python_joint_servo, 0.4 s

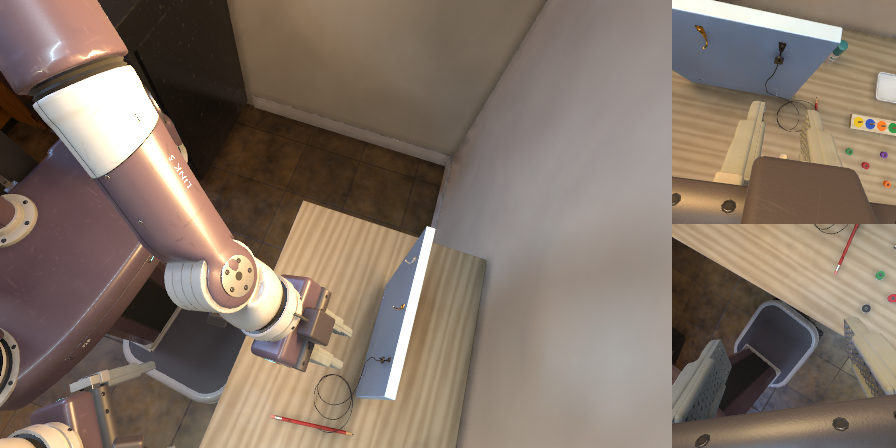R joints 4 -8 11 139 39 37 100, 306 -119 349, 15 38 -91, 72 -68 -16, 94. L joints -28 4 23 109 -57 24 85, 478 51 360, 58 8 -81, 13 -99 -1, 32. Torso joints 807. Camera 476 -18 882, -13 40 -91, 90 43 6
right.servo_j([0.064, -0.146, 0.185, 2.432, 0.684, 0.653, 1.746])
right.gripper.move(0.094)
left.servo_j([-0.492, 0.073, 0.407, 1.897, -0.996, 0.421, 1.480])
left.gripper.move(0.032)
torso.move(0.807)

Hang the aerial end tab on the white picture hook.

right.servo_j([0.064, -0.145, 0.185, 2.431, 0.684, 0.653, 1.746])
left.servo_j([-0.469, 0.084, 0.509, 1.834, -1.154, 0.386, 1.620])
left.gripper.move(0.026)
